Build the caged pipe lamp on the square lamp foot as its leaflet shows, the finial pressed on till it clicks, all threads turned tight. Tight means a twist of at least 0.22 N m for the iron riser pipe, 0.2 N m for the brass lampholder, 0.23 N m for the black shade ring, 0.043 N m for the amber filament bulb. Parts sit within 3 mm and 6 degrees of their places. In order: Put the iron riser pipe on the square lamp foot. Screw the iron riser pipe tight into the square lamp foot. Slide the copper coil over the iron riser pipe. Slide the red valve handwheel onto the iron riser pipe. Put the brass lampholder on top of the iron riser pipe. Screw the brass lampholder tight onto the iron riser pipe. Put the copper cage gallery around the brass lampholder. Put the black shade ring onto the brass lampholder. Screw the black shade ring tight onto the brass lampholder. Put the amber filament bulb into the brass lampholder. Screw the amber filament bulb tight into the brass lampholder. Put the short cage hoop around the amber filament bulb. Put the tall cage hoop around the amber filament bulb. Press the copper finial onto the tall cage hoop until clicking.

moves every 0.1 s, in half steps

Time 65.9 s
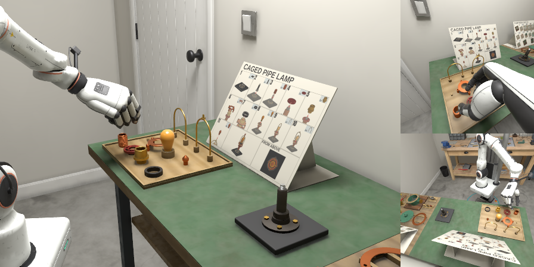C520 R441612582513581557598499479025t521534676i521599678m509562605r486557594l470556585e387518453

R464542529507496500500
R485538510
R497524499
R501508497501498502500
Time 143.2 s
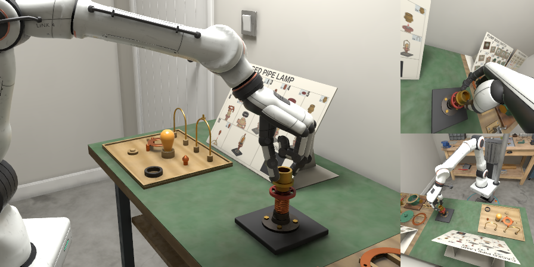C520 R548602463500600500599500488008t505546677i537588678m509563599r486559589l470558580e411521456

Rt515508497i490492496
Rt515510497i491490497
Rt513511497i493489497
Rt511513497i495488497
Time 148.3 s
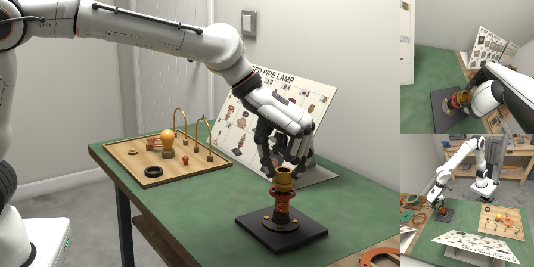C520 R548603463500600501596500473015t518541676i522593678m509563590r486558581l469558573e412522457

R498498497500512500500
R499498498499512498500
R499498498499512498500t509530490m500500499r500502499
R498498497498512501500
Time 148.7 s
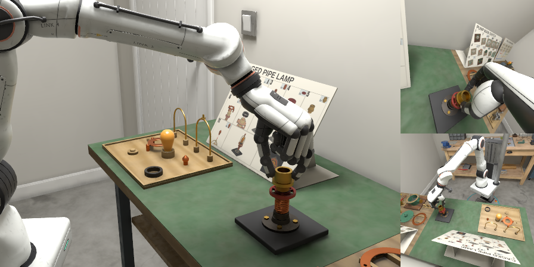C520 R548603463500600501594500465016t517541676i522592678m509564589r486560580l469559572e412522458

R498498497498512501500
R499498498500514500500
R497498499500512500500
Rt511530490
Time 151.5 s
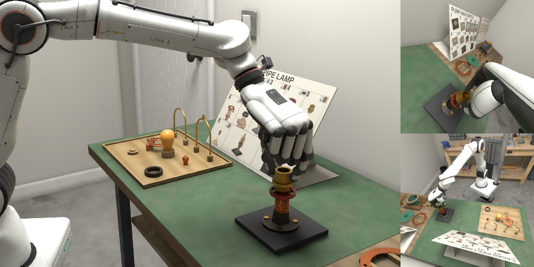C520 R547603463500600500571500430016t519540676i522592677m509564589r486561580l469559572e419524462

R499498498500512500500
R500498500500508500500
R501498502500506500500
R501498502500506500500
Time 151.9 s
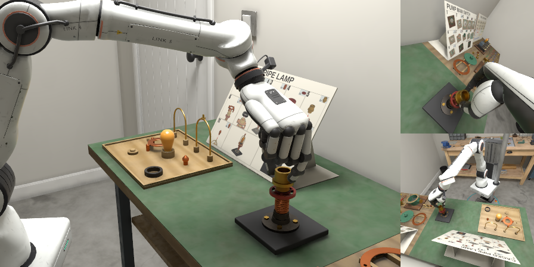C520 R547603462500600500567500426015t520541676i521592677m509564589r486561580l469559572e420525462

R503498501500506500500
R503498501500506500500
R501498502502508499500
R501498502502512499500
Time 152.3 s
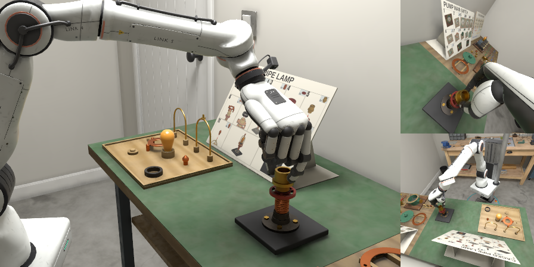C520 R547603462500600500564500423015t520541676i521592677m509564589r486561580l469559572e421525462

R504498502500514500500
R504498502500514500500
R503498501500512500500
R503498501500512500500
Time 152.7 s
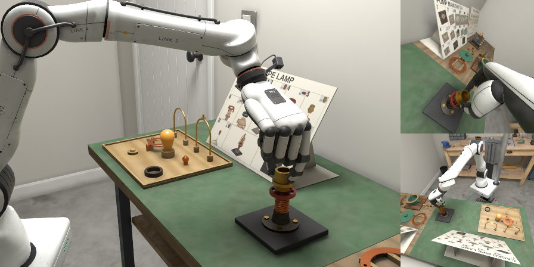C520 R547603462500600500558500418015t518541676i521592677m509564589r486561580l469559572e423526463

R504498502500512500500t516531489
R504498502500508500500
R503498501500506500500
R499498498500500500500
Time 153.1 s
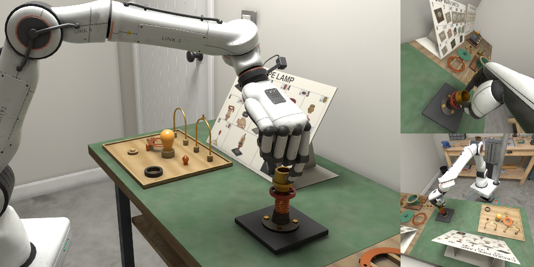C520 R547603462500600500554500416015t517541676i521592677m509564588r486561580l469559572e424527464

hold
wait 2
Rt517531490i503476493
R499498498500500500500
hold
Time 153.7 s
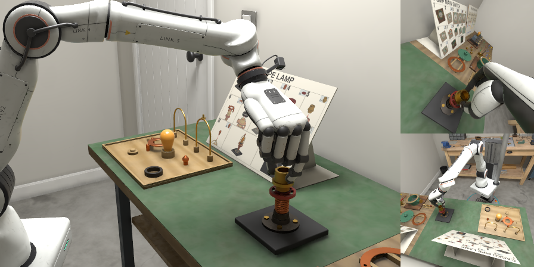C520 R546603462500600500556500417015t520542676i521592678m509564588r486561580l469559572e423526464

hold
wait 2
Rt510525492i502482494
Rt504509498i501493498
Rt500499500i500501500
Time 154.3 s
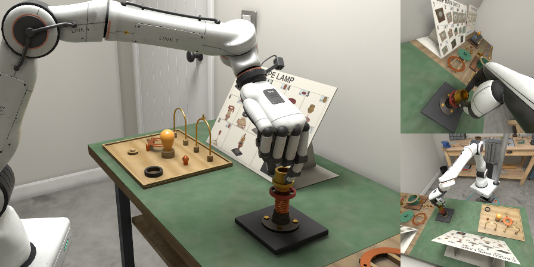C520 R546603462499600500555500417014t522542676i521591677m509564588r486561580l469559572e423526464

Ri500501500
Rt501499500i500502500
Rt502499500i500502500
Rt502495500i500505500m500499502r501499501l500499501
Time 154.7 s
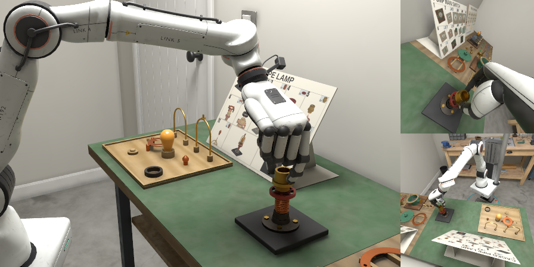C520 R547603462500600500555500416019t520538677i521594678m509564588r486561580l469559572e424526464

Rt502491500i500509500m500499507r501496504l500498505
Rt501491499i500507500m500499508r501497509l501496506
Rt500496500m500500509r500498509l500498507
Rm500500509r499499504l501499504
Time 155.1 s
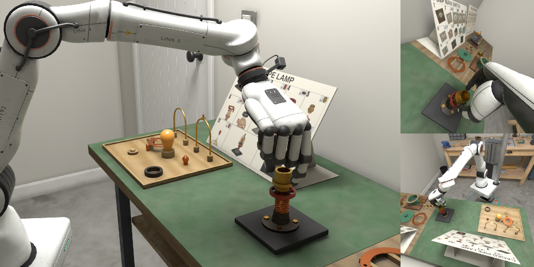C520 R547603462500600500555500416032t522529676i521603678m509562599r487557589l469555579e424526464

Rm500500503r499500503l501500503
Rm500500503r499500503l501500502
Rm500500503r500500503l501500503
Rr500500503
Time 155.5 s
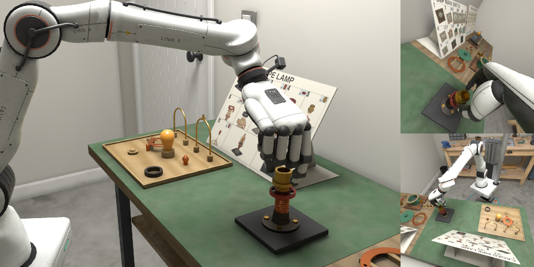C520 R547603462500600500555500416031t522530677i521603678m509562604r486557592l470555583e424526464

R497496499m500500503l500500503
R497474499500502500500
R498448504t499497500i500503500l500500501
R484434523499492503500t499492500i500508500
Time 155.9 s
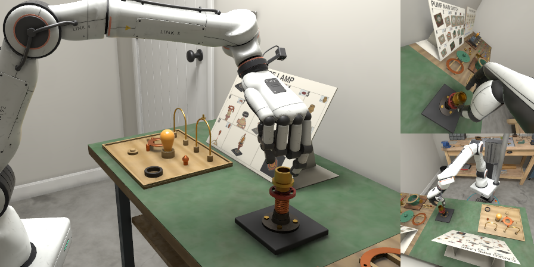C520 R546596463500600500555500416033t521528677i521605678m509562606r486557593l470555585e423526464

R467438547496480508500t500487500i500513500
R452456567491474508500t500483500i500516500
R443480580491468511500t500482500i500517500
R440498585489466512500t500487500i500513500
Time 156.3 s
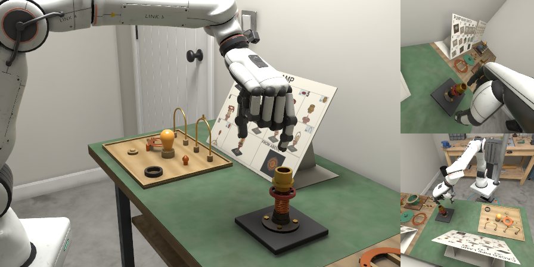C520 R537588476494600494569499428059t521511677i521622678m509562606r486557593l470555585e416524465

R438506586488466511500
R440512585488466511500
R440514585488466511500t500499500
R440516585488466511500
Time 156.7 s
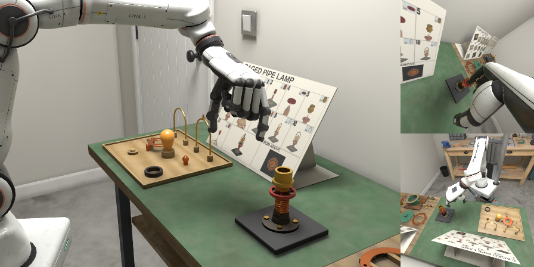C520 R524590495490598481585498448070t521504677i521629678m509562606r486557593l470555585e410522468

R438518586488466508500
R438520584487466506500
R437522585487466506500
R436522587487466506500
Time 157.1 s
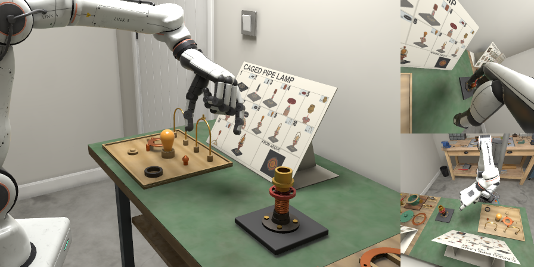C520 R511594513492594468596498472070t521504677i521629678m509562606r486557593l470555585e405521470

R438522586486468505500
R438524586486468505500
R437526585487466502500
R438526584487466502500
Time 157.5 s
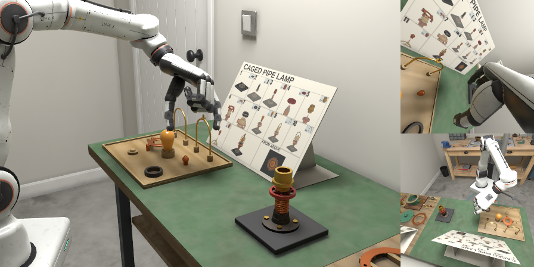C520 R498599532500589455600498498070t521504677i521629678m509562606r486557593l470555585e403522475

R438526586486466500500
R437528589487466499500
R438528586487468499500
R440528585486468497500
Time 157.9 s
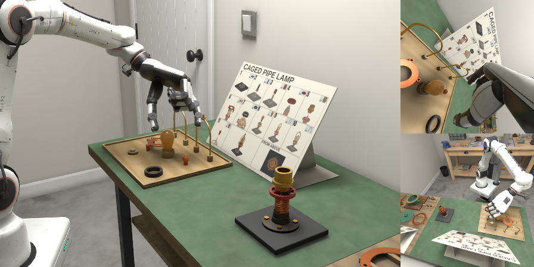C520 R484606554516582446597499526070t521504677i521629678m509562606r486557593l470555585e401524483

R440532590488466496500
R444536592488466496500
R452538589488470496500
R461542588489472495500
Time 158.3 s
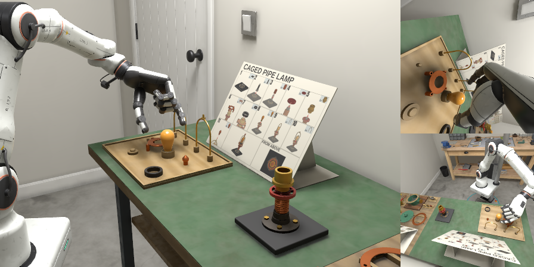C520 R473613574533575443587499549070t521504677i521629678m509562606r486557593l470555585e399528494

R470546584491474494500
R487546555495484496500
R497544524499494498500
R502528506
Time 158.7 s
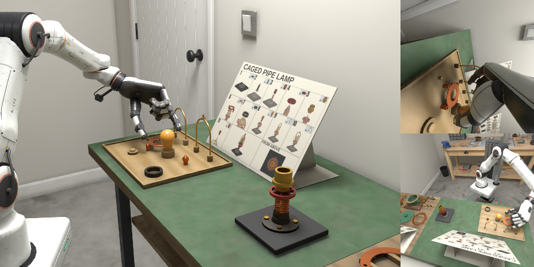C520 R471622584540571442582500557070t521504677i521629678m509562606r486557593l470555585e398534505

R503512501
hold
hold
hold
R499500498
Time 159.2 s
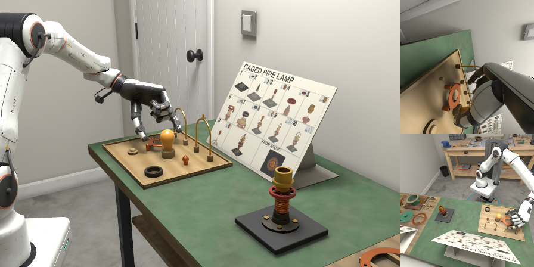C520 R471624585540572443582499557070t521504677i521629678m509562606r486557593l470555585e398535505

hold
R501500497
hold
hold
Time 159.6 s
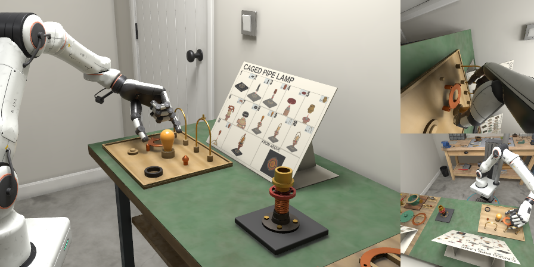C520 R471624585540572443582499557070t521504677i521629678m509562606r486557593l470555585e398535505

hold
R492504498498498501500
R483510497498496501500
R483518500
R489524502
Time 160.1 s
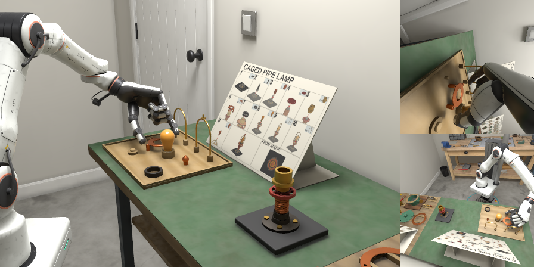C520 R469627585541572443581500559070t521504677i521629678m509562606r486557593l470555585e398535505

R494526502
R496520501
R498514501
R500512500
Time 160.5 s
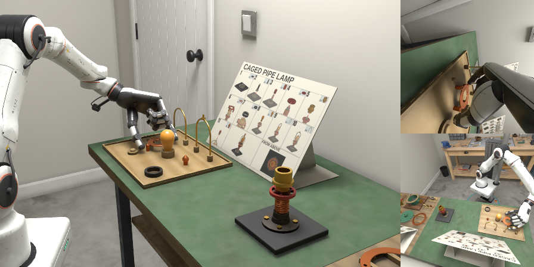C520 R468632586541572443581500559070t521504677i521629678m509562606r486557593l470555585e398536508

hold
hold
hold
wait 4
Rt500504500i500494500
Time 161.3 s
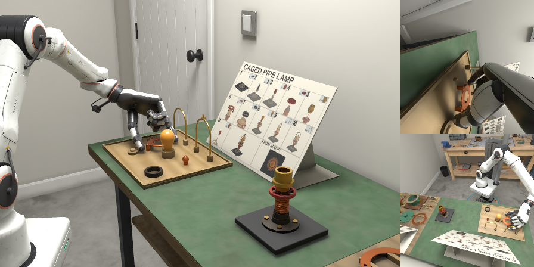C520 R468632586541572443581500559070t521504677i521629678m509562606r486557593l470555585e398536508

hold
Rt500504500i500494500
Rt500504500i500499500
Rt500504500
Rt500499500i500499500
Rt500502500i500494500m500500499l500500499
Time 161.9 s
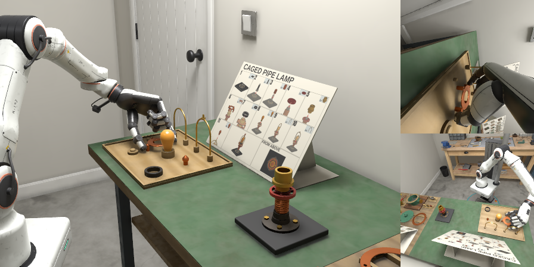C520 R468632586541572443581500559063t521508677i521623678m509562606r486557593l470555584e398536508

Rt500506500i500490500m500500496r500501496l501501497
Rt500510500i500489500m500499495r500500496l501501496
Rm500500495r500500496l501501496
Rt500512500i501489500m500500495r500500496l501501496
Rm500500496r500500496
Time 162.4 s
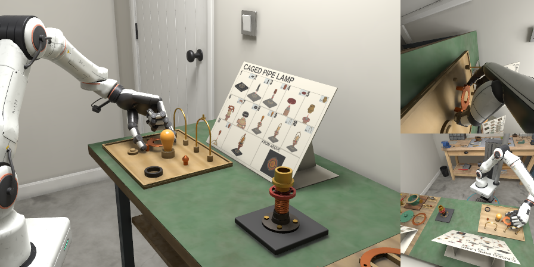C520 R468633586541572443581500559061t521509677i521621678m509562599r486557588l470557579e398536508

Rm500500496r500501496l500501497
Rm500500496r500501496l500500497
hold
R499490498m500500496r499501496l500501497
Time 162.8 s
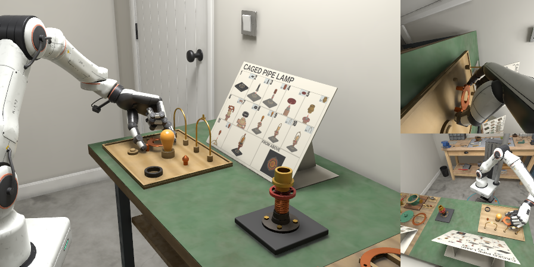C520 R468632586541572443581500559061t521509677i521621678m509562594r486558583l470557576e398536508

R501478497
R501460497m500501497r499501497l500501498
R502444499m500502498r500502498l500501498
R503424498499498498500
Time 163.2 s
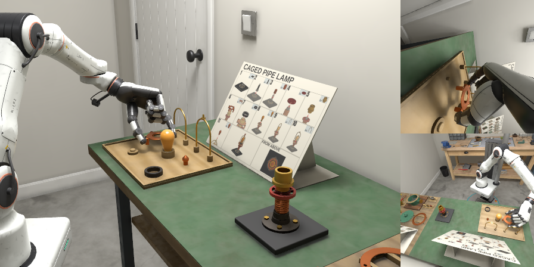C520 R468625585541572444581500559061t521509677i521621678m509563590r486559580l469559573e397534505

R510408493
R520404479496498498500
R532410459
R545424438498500497500
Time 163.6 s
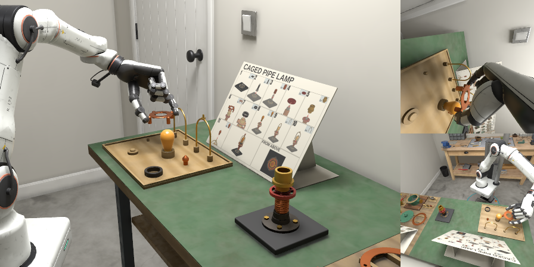C520 R471608583543570443580500560061t521509677i521621678m509564590r486560579l469559572e397529497

R553436425
R554450417499502498500
R556460413
R558468412
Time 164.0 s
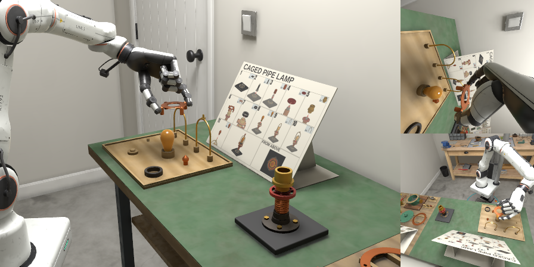C520 R484594564543570443580500560061t521509677i521621678m509564590r486560579l469559572e397523482

R558472412500502500500
R559474409500504500500
R557478410
R559480409
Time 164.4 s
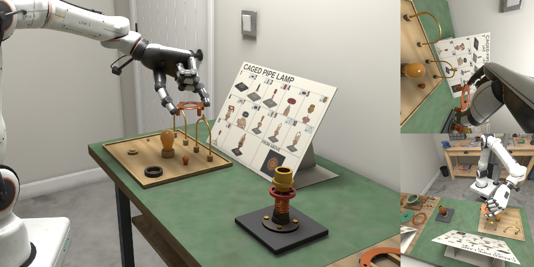C520 R496590547542570442581500558061t521509677i521621678m509564590r486560579l469559572e396520470

R557480410500502500500
R557482410
R558484407500502500500
R558486407
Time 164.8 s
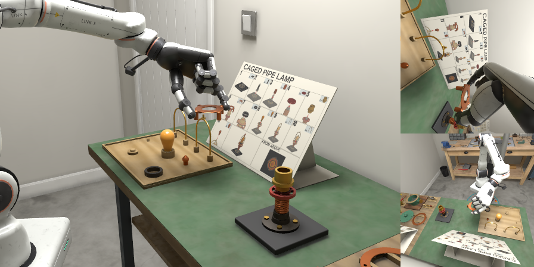C520 R510586524540570441582501557061t521509677i521621678m509564590r486560579l469559572e393519461

R557486410502502499500
R559488406
R559488409502502499500
R559490409
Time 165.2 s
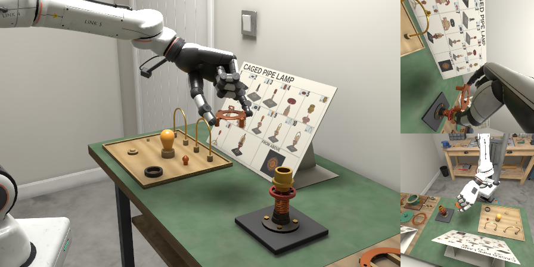C520 R523584504539571442583501556061t521509677i521621678m509564590r486560579l469559572e391518457

R557492410499502498500
R559496406499502498500
R560500408502502499500
R559506409502502499500
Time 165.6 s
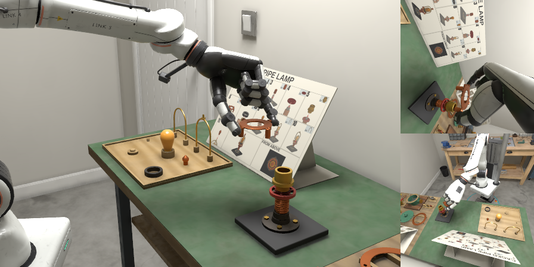C520 R536583484538572441584501555061t521509677i521621678m509564590r486560579l469559572e393518457

R559514409
R552530420499502498500
R537550441
R522558465
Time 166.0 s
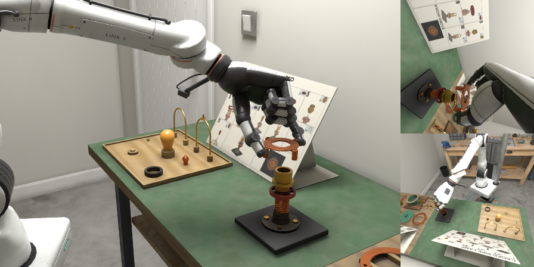C520 R547590467536572441585501553061t521509677i521621678m509564590r486560579l469559572e399519458

R509550484501500497500
R501532497
R498514501
R497504502
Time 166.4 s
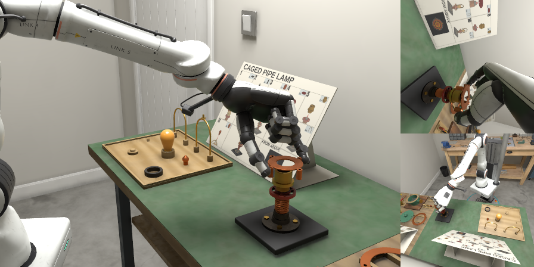C520 R548598465537572441585500553061t521509677i521621678m509564590r486560579l469559572e401519458

R498502501
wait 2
R497496499
Rt501511500m500500499r499501500
hold
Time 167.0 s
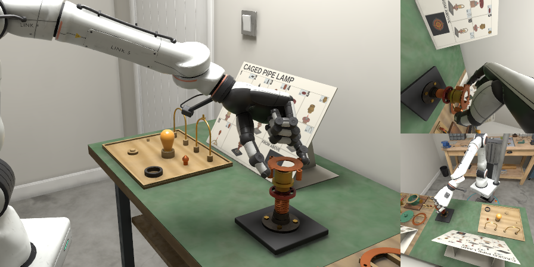C520 R548599465537572441585500553061t521509677i521621678m509564589r486561579l469559572e401519458

hold
hold
R496502498500502500500
R495504496500504500500
R495508496500504500500
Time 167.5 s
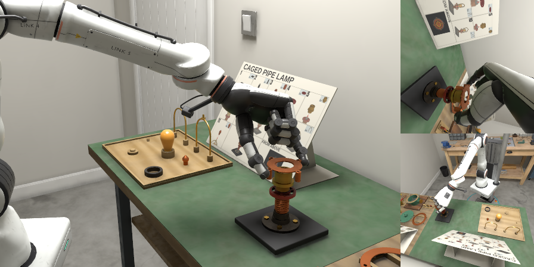C520 R548599465536572441585500552061t522509677i521621678m509564589r485561580l469559572e402519458

R496508498
R496508498
R499504498
R499504498
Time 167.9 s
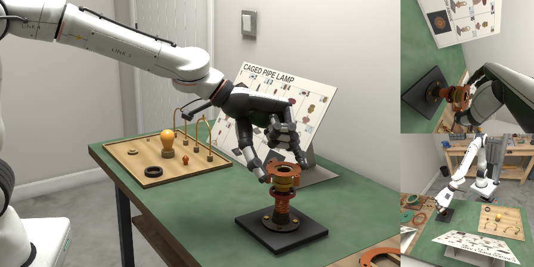C520 R547601464535572440586500551061t522509677i521621678m509564589r485561580l469559572e402519459

R499504498
R497506499
R497508499
R497508499
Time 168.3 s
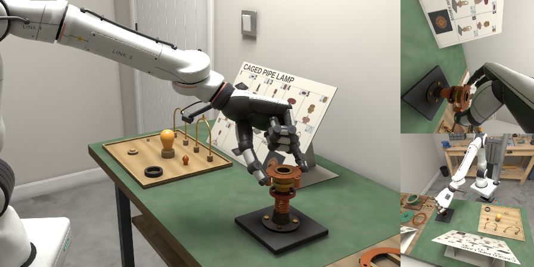C520 R547603464535572440586500551061t522509677i521621678m509564589r485561580l469559572e403520459

R499508498
R499508498
R499510498
R497508499
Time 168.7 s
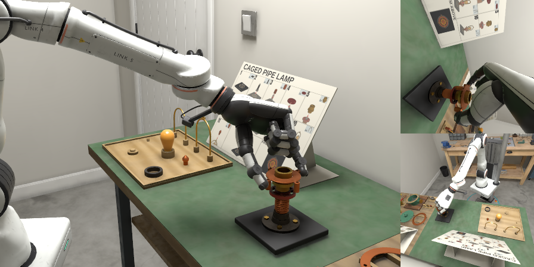C520 R547606464535572440586501551061t522509677i521621678m509564589r485561580l469559572e404520459

R497506499
R497504499
R499504498
R499504498
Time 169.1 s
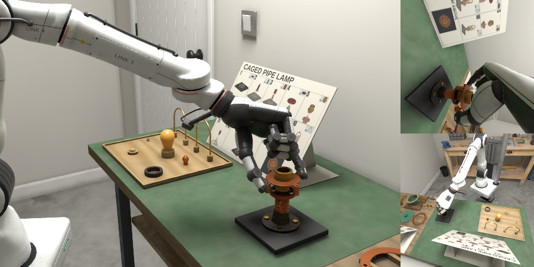C520 R547607464535572440586500551061t522509677i521621678m509564589r485561580l469559572e404520459

R499504498
hold
R499498498
hold
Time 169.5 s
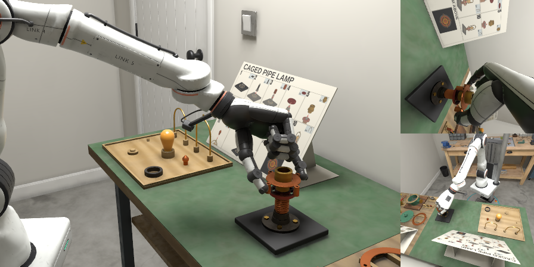C520 R547608464536572440586500551061t522509677i521621678m509564589r485561580l469559572e404520459

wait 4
R497498499
hold
hold
hold
R496498498
hold
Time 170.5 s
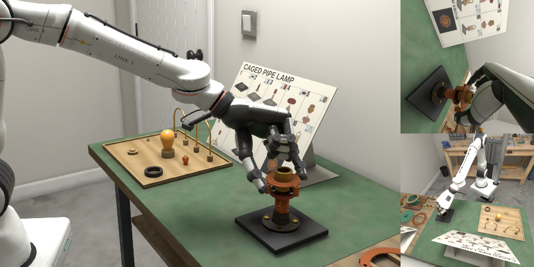C520 R547608464536572440586500551061t522510677i521621678m509564589r485561580l469559572e404520459

Rt500508500i501492500
Rt500503500i500497500
Rt500499500i500501500
Rt500499500i500501500
Rt500498500i500502500
Rt500497500i500502500
Rt500494500i500507500m500499503r500499502l500499502
Rt500494500i500508500m500499508r500500505
Rt500496500i500506500m500497510r500498505l501497507
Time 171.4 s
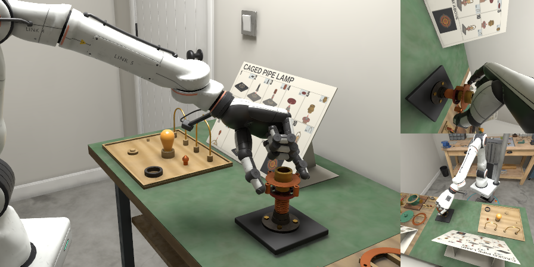C520 R547608464535572440586500551072t522503677i521629678m509563592r486560582l468559574e404520459

Rt500499500m500499510r500497509l501499504
Rm500500508l501498507
Rr500499507l501499506
Rm500500503r500500503
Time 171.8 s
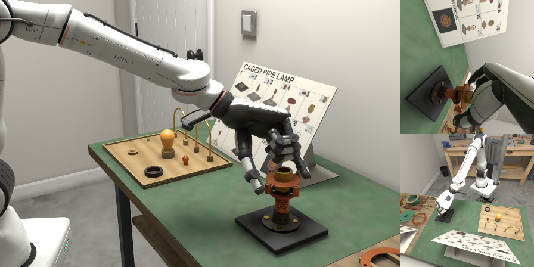C520 R547608464535572440586501551073t521502677i521631678m509562604r486557591l469556582e404520459

Rr500500503
Rl501500501
R499496498
R499474498
R497448499t500503500i500496500l500500501
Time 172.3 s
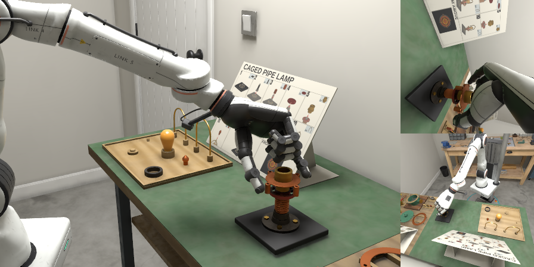C520 R547606464535572440586501551073t522502677i521631678m509561605r486557594l470556584e403520459

R495422503t500509500i500491500
R488410508504504502500t500512500i500487500
R468414524508510504500t500512500i500487500
R449432542513516508500t500511500i500487500m500500501
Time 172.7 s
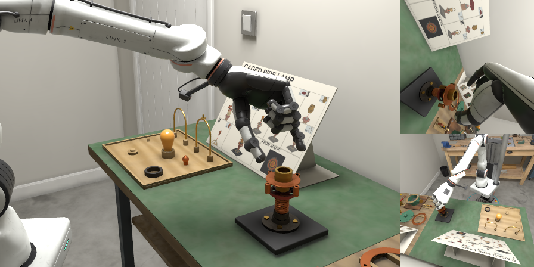C520 R545591466534573441587500550058t522512677i521620678m509561605r486557594l470555585e397519458

R435460557517522510500t500510500i500495500
R428488561518526509500t500509500i500495500
R425508564520526508500t500502500i500496500
R424518562520526508500t500502500
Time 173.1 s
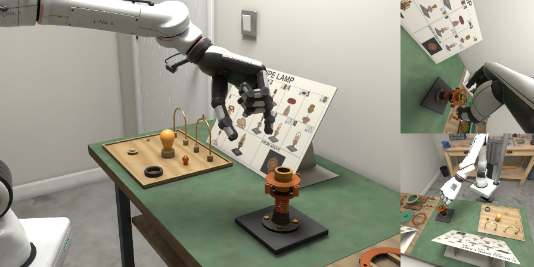C520 R529585480519583448594499533040t522524677i521610678m509561606r486557594l470555585e392518457

R424526559521526510500t500501500m500500499r500500499l501500499
R424530559522526507500t500507499i501494499m500500496r500500496l501500497
R426534558522526507500t500501500i500498500m500501500r500500499l501500500
R426536558521524505500i500501500m500500501r500500501l500500501
